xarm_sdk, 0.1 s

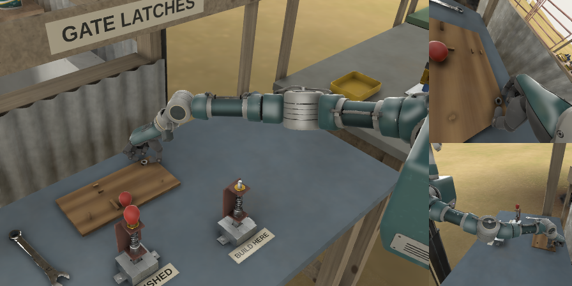R 766 -27 13, 0 1 -100, 88 47 1, 17, tips 17 24 106, 17 69 108, 6 43 74, -10 40 66, -21 39 59. Base. Camera 103 683 837, 41 -68 -61, -84 -55 5
arm.set_servo_cartesian([766.3, -26.7, 13.4, 179.4, -0.4, 118.1])
arm.set_gripper_position(150)
arm.move_thumb(16.6, 24.4, 106.1)
arm.move_index(17.1, 69.3, 107.6)
arm.move_middle(6.1, 43.4, 74.4)
arm.move_ring(-9.8, 40.3, 65.9)
arm.move_little(-20.9, 39.4, 59.2)
base.move(0.0, 0.0, 0.0)

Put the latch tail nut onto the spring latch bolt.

arm.set_servo_cartesian([766.5, -26.3, 8.4, 179.5, -0.5, 118.6])
arm.set_gripper_position(146)
arm.move_thumb(17.3, 24.0, 106.2)
arm.move_middle(6.1, 43.5, 74.6)
arm.move_ring(-9.9, 40.6, 65.5)
arm.move_little(-20.6, 39.4, 59.2)
base.move(0.2, 0.1, 0.0)
